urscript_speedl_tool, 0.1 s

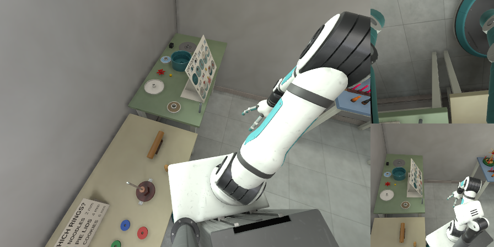R 424 723 446, 0 100 0, -98 0 -17, 158, tips 0 -90 147, 85 -28 147, 53 73 147, -53 73 147, -85 -28 147. Base. Head -10 60. Camera 957, 0 87 50, 100 0 0

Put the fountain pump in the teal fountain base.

speedl(in_tool([-0.021, -0.054, 0.000, 0.00, 0.00, 0.00]), a=5)
rq_move(6)
set_thumb([0.000, 0.040, 0.000])
set_index([-0.040, 0.010, 0.000])
set_middle([-0.020, -0.030, 0.000])
set_ring([0.020, -0.030, 0.000])
set_little([0.040, 0.010, 0.000])
set_base([0.000, 0.000, 0.00])
set_head([0.00, 0.00])
